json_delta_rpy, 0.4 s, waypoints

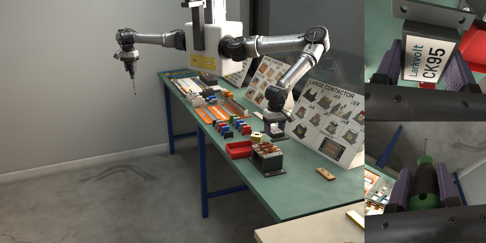R 419 -241 315, 0 0 -100, 48 -87 0, 31. L 172 569 103, 0 0 -100, 92 -40 0, 57. Base. Camera 1296 1376 763, -55 -73 -40, -78 62 -7

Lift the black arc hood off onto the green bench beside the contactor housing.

{"right": {"position": {"x": 0.3, "y": 0.2, "z": 0.1}, "grip": 0.00}, "left": {"position": {"x": -11.6, "y": -5.2, "z": -67.8}, "rotation": {"roll": 0.0, "pitch": 0.1, "yaw": 0.0}, "grip": 0.51}, "base": {"forward": 0.0, "left": -0.1, "turn_left": 0.0}}
